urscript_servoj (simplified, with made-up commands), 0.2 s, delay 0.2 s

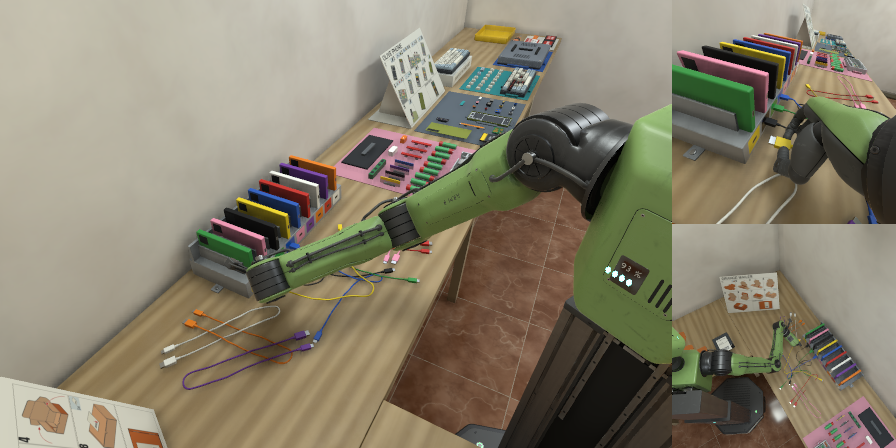R joints 4 41 80 -106 148, 345 -579 46, 18 -38 -91, -88 -48 2, 4, tips 18 33 106, 19 59 108, 7 44 64, -11 43 57. Torso joints 766. Base. Camera 576 95 789, -41 -66 -63, -84 54 -2
servoj([0.0713, 0.7124, 1.3923, -1.8419, 2.5898])
rq_move(246)
set_thumb([0.018, 0.033, 0.106])
set_index([0.019, 0.059, 0.108])
set_middle([0.007, 0.044, 0.064])
set_ring([-0.011, 0.043, 0.057])
set_torso([0.766])
set_base([0.000, 0.000, 0.0000])

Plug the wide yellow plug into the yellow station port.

servoj([0.0722, 0.6686, 1.3683, -1.9133, 2.6245])
rq_move(255)
set_thumb([0.019, 0.042, 0.102])
set_index([0.020, 0.050, 0.103])
set_middle([0.007, 0.045, 0.063])
set_ring([-0.011, 0.043, 0.056])
set_base([0.000, 0.000, -0.0002])
